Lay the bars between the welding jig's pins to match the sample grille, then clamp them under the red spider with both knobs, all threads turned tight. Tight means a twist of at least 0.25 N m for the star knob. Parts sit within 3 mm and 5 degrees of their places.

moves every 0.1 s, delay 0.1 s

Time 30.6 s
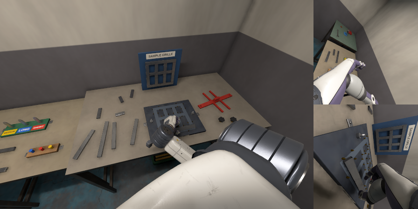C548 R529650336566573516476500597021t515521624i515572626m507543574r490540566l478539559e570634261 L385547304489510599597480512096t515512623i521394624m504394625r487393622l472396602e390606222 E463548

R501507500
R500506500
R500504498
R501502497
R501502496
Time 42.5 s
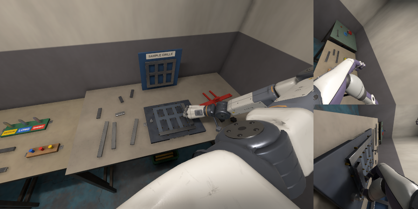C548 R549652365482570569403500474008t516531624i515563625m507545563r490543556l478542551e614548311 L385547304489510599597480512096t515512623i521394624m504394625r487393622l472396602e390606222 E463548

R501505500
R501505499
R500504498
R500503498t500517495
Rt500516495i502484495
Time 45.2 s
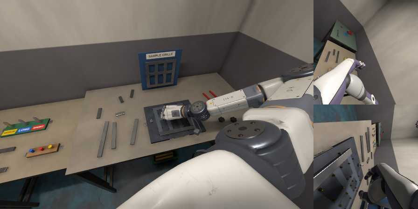C548 R510640352482570569403500474022t515521624i515573625m506543574r490540566l478539560e608557319 L385547304489510599597480513096t515512623i521394624m504394625r487393622l472396602e390606222 E463548

R445500483499500499500e473542524
R444500482
R445500482
R443499483
R444500484
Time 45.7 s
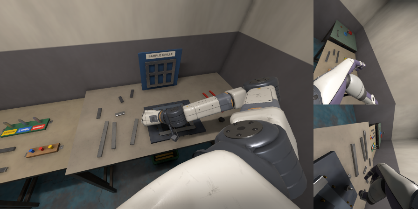C548 R482640344482571568403501474022t515521624i515573625m506543574r490540566l478539560e591578330 L385547304489510599597480513096t515512623i521394624m504394625r487393622l472396602e390606222 E463548

R444500484
R444500483499500500500
R445500483e443528512
R445500483e441525508
R446504484e443523503
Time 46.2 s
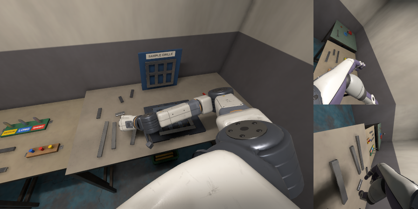C548 R455640335483572568403501475022t515521624i515573625m506543574r490540566l478539560e563594337 L385547304489510599597480513096t515512623i521394624m504394625r487393622l472396602e390606222 E463548

R450510485e447523497
R458517487e456521493
R471523491e471518491
R484525495e485514491
R494520498e495510493
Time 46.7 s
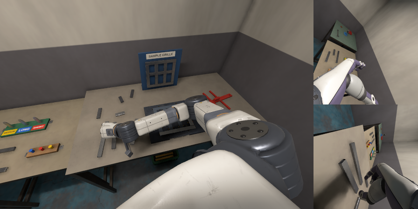C548 R437649330483572568403501475022t515521624i515573625m506543574r490540566l478539560e545604334 L385547304489510599597480513096t515512623i521394624m504394625r487393622l472396602e390606222 E463548

R499512499e499505496
R501506500
hold
hold
R500500500
hold
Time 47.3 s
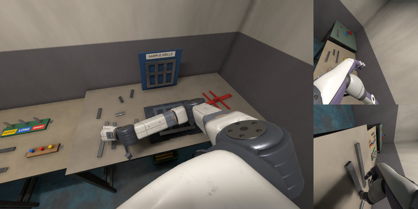C548 R436652330482571568403500474022t515521624i515573625m506543574r490540566l478539560e544605333 L385547304489510599597480512096t515512623i521394624m504394625r487393622l472396602e390606222 E463548

R499503500499502500500
R499507500499503500500
R499512499
R499514499500502500500
R499514499
R500511500
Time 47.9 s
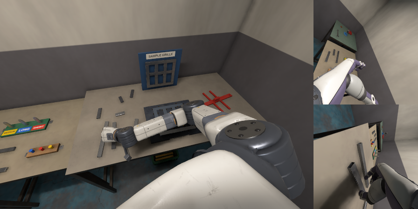C548 R436657330485572568402500478022t515521624i515573625m506543574r490540566l478539560e543609330 L385547304489510599597480512096t515512623i521394624m504394625r487393622l472396602e390606222 E463548

hold
hold
hold
R500501500t500510500i500489500
Rt501504499i501495499
Rt501512498i501488498m500500497r500500497l501500498
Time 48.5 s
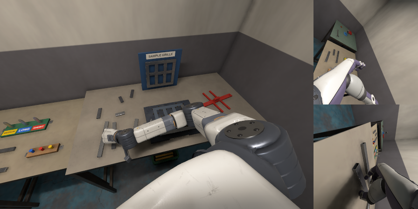C548 R436659330485572568402500478016t514525624i515569626m506543574r490540566l478539560e543609330 L385547304489510599597480512096t515512623i521394624m504394625r487393622l472396602e390606222 E463548

Rt502519495i503481494
R500498500t502515496i502486496m500500497r500500497l501500497
R500492500t501509498i501491498m500500497r500500497l501500497
R501481501t501507498i501493498m500500497r500500497
R503469502t500506499m500500497r500500497l500500498
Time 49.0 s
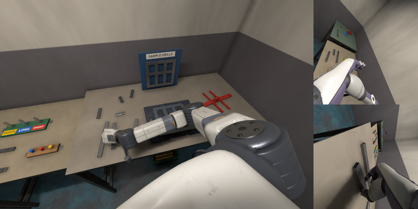C548 R436657329485572568402500478008t515530623i516564625m506543570r490540562l479539556e544608331 L385547304489510599597480512096t515512623i521394624m504394625r487393622l472396602e390606222 E463548

R511463504i501493498m500500497r500500497l500500498
R524462508t500509498i501491498m500500497l500500498e523477515
R538470513t501512497i501489497m500500497r500501497l500501498e538474514
R548481517t501514496i502487496m500500497l500501498e550474508
R553492519t501516495i502484495e557475502
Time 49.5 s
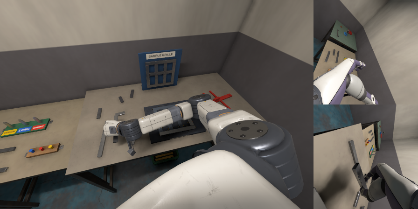C548 R447641333485572568402500478008t515530624i516564625m506543565r491540558l479540553e558598337 L385547304490510599597480512096t515512623i521394624m504394625r487393622l472396602e390606222 E463548

R554498519t502518494i503482494m500501498r499501499l500501499e558473497
R554500519500499500500t502519493i503481493l500501499e558470493
R553500518t502521493i503480493m500501499r499501499e555467489
R554500519r500501499l500501499
R555500519
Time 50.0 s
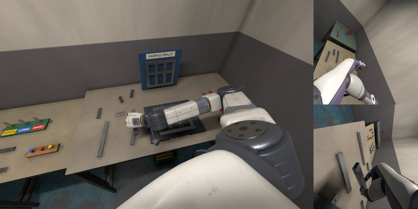C548 R473640343484572567403500477008t515531624i516563625m506545563r490542557l478541551e585582333 L385547304490510599597480512096t515512623i521394624m504394625r487393622l472396602e390606222 E463548

R554503519
R550506517
R542511515
R531518511
R519521507
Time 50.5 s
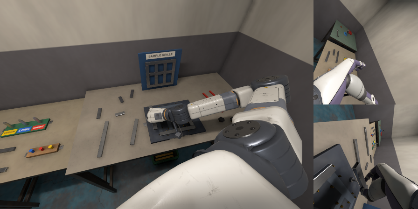C548 R497643351484572567403500477008t515531624i515563625m506545563r490542556l478542551e601568324 L385547304490510599597480512096t515512623i521394624m504394625r487393622l472396602e390606222 E463548

R508519503
R502513501t501519494r500501500
R500506500
hold
hold
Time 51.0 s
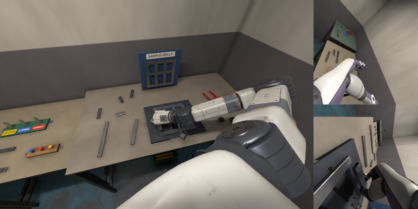C548 R501650352484572567403500477008t515531624i515563625m506545563r490543556l478542551e601570324 L385547304489510599597480512096t515512623i521394624m504394625r487393622l472396602e390606222 E463548

Ri503482493
R501500501500499500500
R502502501500498500500
R502504502
R501505500
R500505500
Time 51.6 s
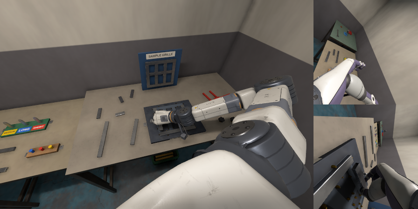C548 R501651353483572567403500475008t515531624i515563625m506545563r490543556l478542551e602570324 L385547304489510599597480512096t515512623i521394624m504394625r487393622l472396602e390606222 E463548

R500506500
R500506500
R500505499
R500504498
R500504498
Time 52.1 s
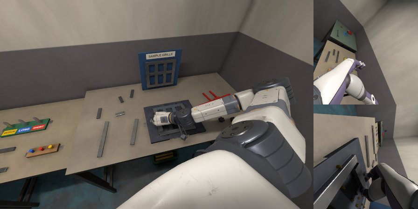C548 R501654353483572567403500475008t515531624i515563625m506545563r490543556l478542551e601572324 L385547304489510599597480512096t515512623i521394624m504394625r487393622l472396602e390606222 E463548

hold
hold
hold
Rt501512496i502488496
R500498500t500502500i500498500
R500492500t500498500i500502500
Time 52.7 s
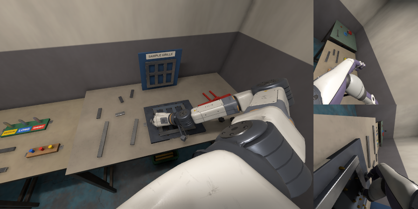C548 R501655352483572567403500475009t515530624i515564625m506545563r490543556l478542551e601573324 L385547304489510599597480512096t515512623i521394624m504394625r487393622l472396602e390606222 E463548

R499485500t500499500i500501500
R493474501t500498500i500502500
R483468503t500493500i500506500m500500502r500499501l500499501
R466470506501500500500r500500503
R451480509501501500500t500494500i500505500m500498507r500499504l501498505
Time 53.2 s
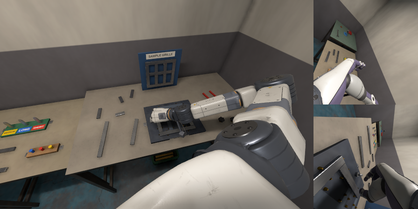C548 R495643354483572568403500476018t515524624i515569625m506545564r490542557l478541551e600570326 L385547304489510599597480512096t515512623i521394624m504394625r487393622l472396602e389606222 E463548

R441490510m500498508r500497504l501499503e457529527
R439496511501501500500m500499507r500498506l501499506e450529527
R438499510501501500500i500501500m500501505e447528524
R439500509501502501500m500500502r500500504l500499504e445526519
R440499510501502501500m500501502l500500502
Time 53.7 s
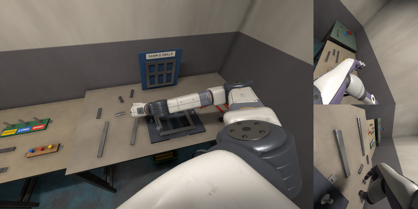C548 R466640358484571569403500478021t515521624i515572625m506543573r490540565l479539558e576584337 L385547304489510599597480513096t515512623i521394624m504394625r487393622l472396602e390606222 E463548

R439499510l500500501
R440500511501501500500r500500501
R439500510502502500500
R440500510
R440500510501502501500
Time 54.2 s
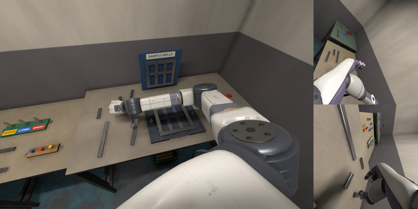C548 R436640364487570571402501481022t515521624i515572625m506544574r490540566l478539559e546591341 L385547304489510599597480513096t515512623i521394624m504394625r487393622l472396602e390606222 E463548

R440500510501501501500
R440501510501501501500e439500494
R443507510501501500500
R447513509501501501500
R461521507501501501500
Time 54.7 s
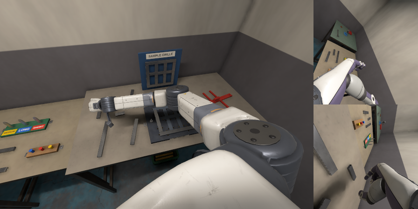C548 R407642368488569572402501483022t515521624i515572625m506544574r490540566l478539559e517592337 L385547304489510599597480513096t515512623i521394624m504394625r487393622l472396602e390606222 E463548

R476526504
R489525503
R496519501
R500510501
hold
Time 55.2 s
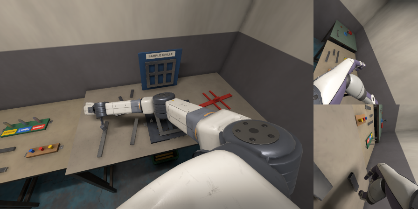C548 R400652369488568572401500483022t515521624i515572625m506544574r490540566l478539559e508596331 L385547304489510599597480513096t515512623i521394624m504394625r487393622l472396602e390606222 E463548

hold
hold
R501504500
R502508500
R502513500
R501514500
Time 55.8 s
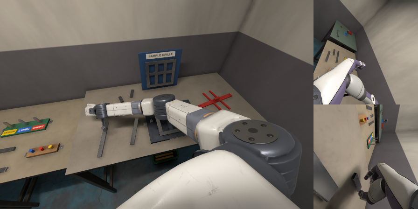C548 R401655370488568572401500483022t515521624i515572625m506544574r490540566l478539559e508597330 L385547304489510599597480512096t515512623i521394624m504394625r487393622l472396602e390606222 E463548

R501514500
R500510500
R500505500
R499501500500499500500
R500500500
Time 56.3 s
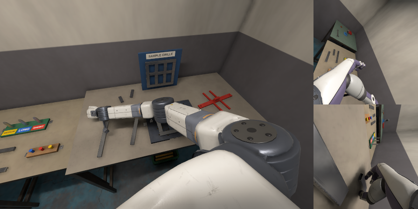C548 R401659369487568572401500483022t515521624i515572625m506544574r490540566l478539559e507599328 L385547304489510599597480512096t515512623i521394624m504394625r487393622l472396602e390606222 E463548

Rt501506500i500496500
Rt500503500
Rt501505499i501496499m500500499r500500499
Rt501510498i501491498m500500497r500500497l500500497
Rt501514497i501488497l501500497
